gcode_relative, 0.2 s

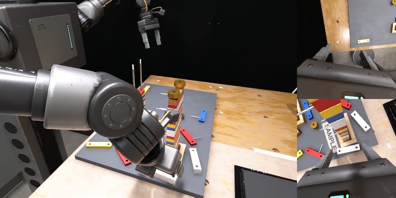R 569 -287 62, 15 51 -85, 96 -28 0, 89. L 425 348 219, 27 -13 -96, -44 -90 0, 89. Base. Camera 612 -628 436, -19 86 -48, 98 21 -1

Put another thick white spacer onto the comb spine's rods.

T1 G91 G1 X1.5 Y-0.2 Z-13.0 A0.2 B-0.1 C0.0 S88.6
